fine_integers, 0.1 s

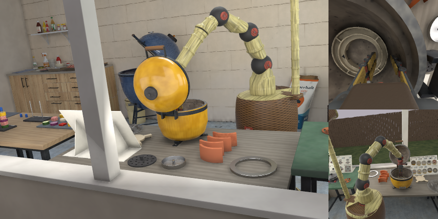R 623 -180 128, 7 2 -100, 91 40 8, 48. Base. Camera 1833 1170 671, -62 -74 -25, -75 66 -11
62291,-17958,12767,16923,25858,914,4775,0,0,0

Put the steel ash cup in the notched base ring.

61688,-18234,17109,16936,25885,913,4774,4,-5,-1
